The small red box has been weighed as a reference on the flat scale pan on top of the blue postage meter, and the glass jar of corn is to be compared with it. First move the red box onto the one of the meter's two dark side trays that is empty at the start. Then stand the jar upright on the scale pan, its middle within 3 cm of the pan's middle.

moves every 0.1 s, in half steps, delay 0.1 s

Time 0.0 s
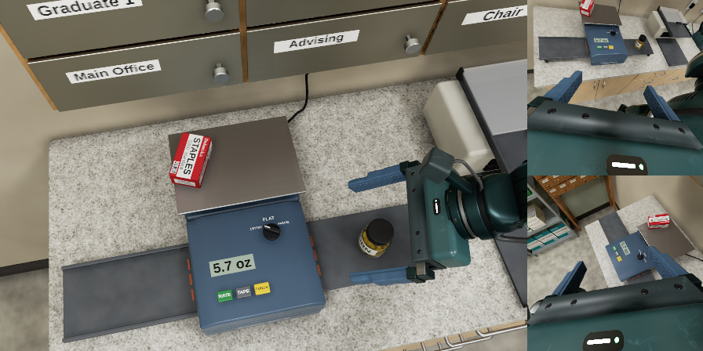C563 R529640302425565505505498600110e618662304 L483652216520560577598492481110e441676136

hold
R495508505499500502500
R487522515500500506500
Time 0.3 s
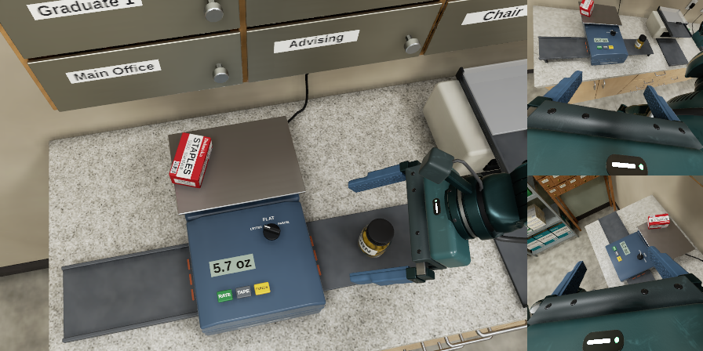C563 R529640302424565505505498600110e618663304 L483652216520560577598492481110e441676136

R478540527502502509500
R471554536501502513500
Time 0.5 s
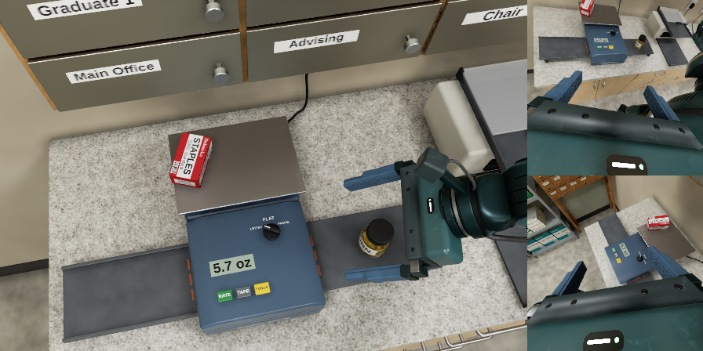C563 R527644305422563506505498600110e617668304 L483652216520560577598492481110e441676136

R465564542500502515500
R461570549500504515500
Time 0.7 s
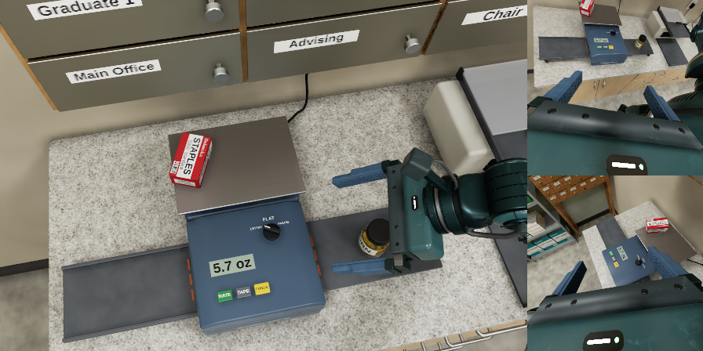C563 R522652311418557506506498600110e615677303 L483652216520560577598492481110e441676136

R457572557500504515500
R455570558501504513500
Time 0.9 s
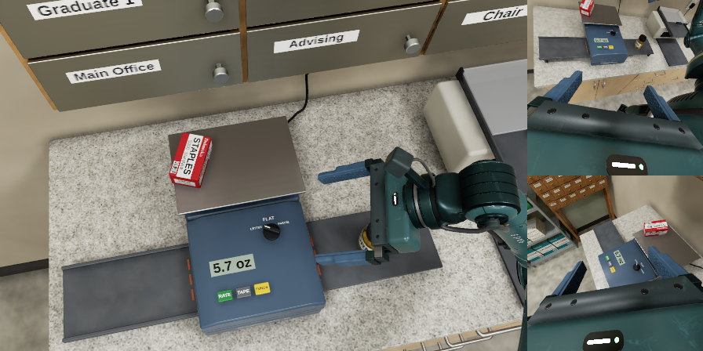C563 R517660317415553507508499600110e614685301 L483652216520560577598492481110e441676136

R452568561501504511500
R451566563502506509500
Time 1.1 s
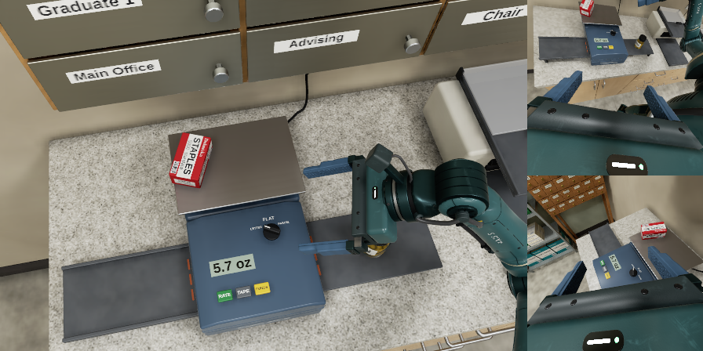C563 R513665322414551508509499600110e613689300 L483652216520560577598492481110e441676136

R450564567
R449558569499504502500
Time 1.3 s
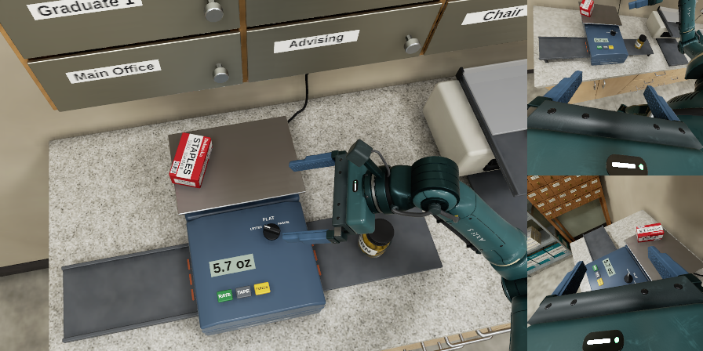C563 R507673330413549510511499599110e611690300 L483652216520560577598492481110e441676136

R449554571500506500500
R446552572501506498500
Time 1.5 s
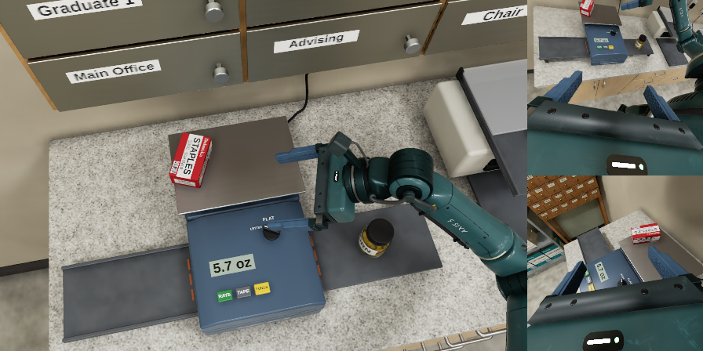C563 R503678336413549511512499599110e608690301 L483652216520560577598492481110e441676136

R444548574499506498500
R444546574499506496500
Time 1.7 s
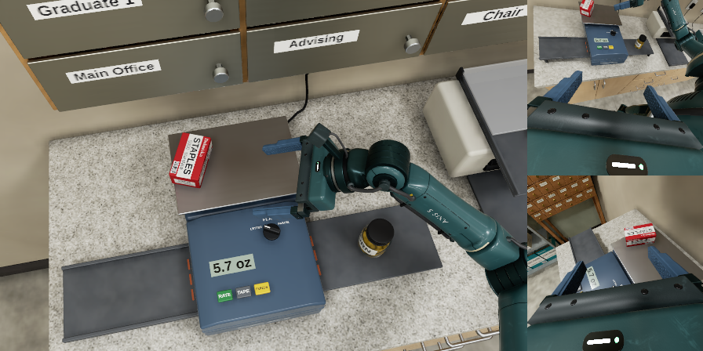C563 R497683344414550512514499599110e603689304 L483652216520560577598492481110e441676136

R443548571499506496500
R439548568500506494500
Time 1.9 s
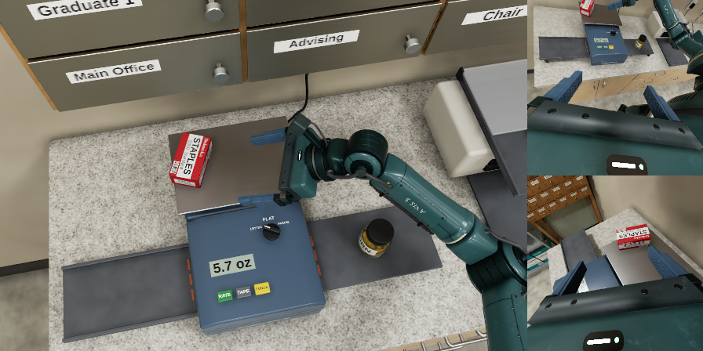C563 R490688351415551514516500599110e594691305 L483652216520560577598492481110e441676136

R438550559
R438550549499504496500
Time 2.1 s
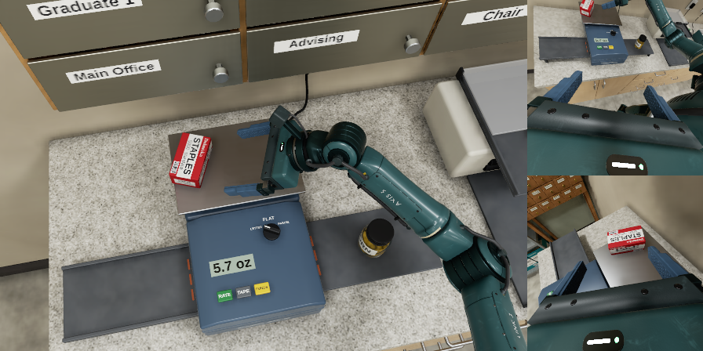C563 R482695359417553514517500599110e585692306 L483652216520560577598492481110e441676136

R444548536
R454538522
